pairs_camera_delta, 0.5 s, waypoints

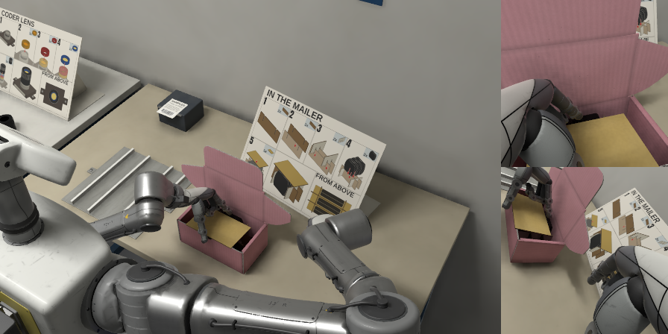R 160 206 1340, 2 73 68, -22 -67 71, 71, tips 9 -8 133, 16 111 135, 7 47 80, -11 44 71. L -89 152 1531, 45 80 40, -49 59 -64, 69, tips 9 9 134, 16 -107 136, 7 -47 78, -11 -44 69. Base. Camera 1257, -1 -73 -68

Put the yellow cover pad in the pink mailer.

R: position x=-3 y=-6 z=+2 rotation rx=-0.1 ry=-1.4 rz=+3.7 grip=-11 thumb thumb_x=+1 thumb_y=+8 thumb_z=+0 index index_x=+0 index_y=-10 index_z=+1 middle middle_x=+0 middle_y=+0 middle_z=+0 ring ring_x=+0 ring_y=+0 ring_z=-1 | L: position x=-7 y=+1 z=-13 grip=+2 thumb thumb_x=+0 thumb_y=+0 thumb_z=+0 index index_x=+0 index_y=-4 index_z=-1 middle middle_x=+0 middle_y=+0 middle_z=+1 ring ring_x=+0 ring_y=+1 ring_z=+2 | base forward=+0 left=+0 turn_left=+0.0
